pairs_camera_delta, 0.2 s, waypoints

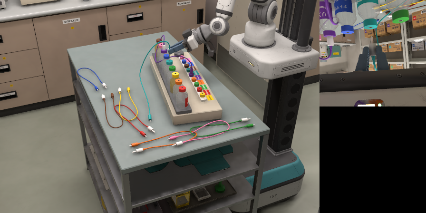R 49 -239 1676, -85 36 39, -15 53 -83, 14. Base. Camera 924, -3 -83 -55

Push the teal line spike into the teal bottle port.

position x=+0 y=+7 z=+5 rotation rx=+0.4 ry=-0.3 rz=+0.2 grip=-14 | base forward=+0 left=+0 turn_left=+0.0
